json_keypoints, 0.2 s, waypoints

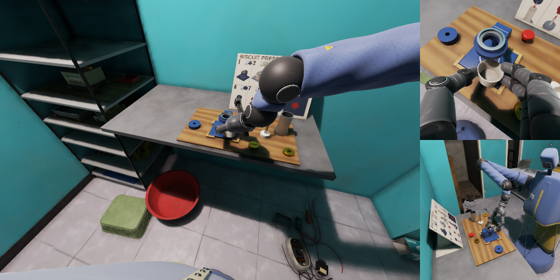R 636 133 69, 55 40 -73, 58 -81 0, 45, tips 0 -36 177, 15 31 178, -15 33 178. Base. Camera 133 28 471, 68 27 -68, 37 -93 0
{"arm": {"points": [569.3, 85.3, 157.2, 616.9, 159.4, 69.4, 654.8, 106.5, 69.4], "thumb": [0.0, -35.9, 177.1], "index": [15.2, 30.7, 177.7], "middle": [-15.2, 32.7, 178.1]}, "base": [0.0, 0.0, 0.000]}

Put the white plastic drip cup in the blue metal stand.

{"arm": {"points": [560.0, 78.3, 145.3, 618.3, 152.1, 64.7, 654.1, 102.7, 68.5], "thumb": [0.0, -33.8, 176.5], "index": [15.2, 29.7, 177.7], "middle": [-15.2, 30.4, 178.1]}, "base": [-0.1, 0.1, 0.000]}
